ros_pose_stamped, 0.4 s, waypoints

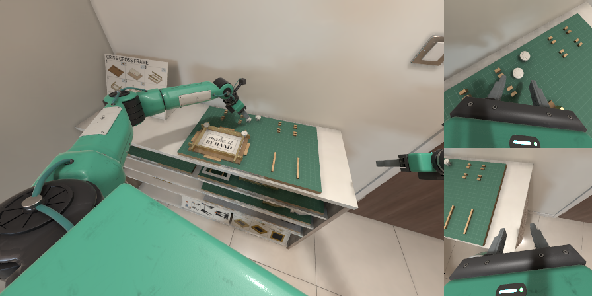R 655 -285 965, 50 29 -82, 51 -86 0, 52. L 786 274 883, 50 -34 -80, -56 -83 0, 52. Base. Camera 125 38 1377, 59 33 -74, 48 -88 0
right_pose: {position: {x: 0.6546, y: -0.2854, z: 0.9650}, orientation: {x: -0.919, y: -0.252, z: -0.291, w: 0.079}}
right_gripper: {position: 0.0518}
left_pose: {position: {x: 0.7864, y: 0.2743, z: 0.8828}, orientation: {x: 0.906, y: -0.279, z: 0.304, w: 0.093}}
left_gripper: {position: 0.0517}
base: {forward: 0.0000, left: 0.0000, turn_left: 0.000}

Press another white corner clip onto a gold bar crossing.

right_pose: {position: {x: 0.6549, y: -0.2853, z: 0.9647}, orientation: {x: -0.919, y: -0.252, z: -0.291, w: 0.080}}
left_pose: {position: {x: 0.7954, y: 0.2679, z: 0.8726}, orientation: {x: 0.907, y: -0.277, z: 0.305, w: 0.092}}
base: {forward: 0.0001, left: 0.0000, turn_left: 0.000}
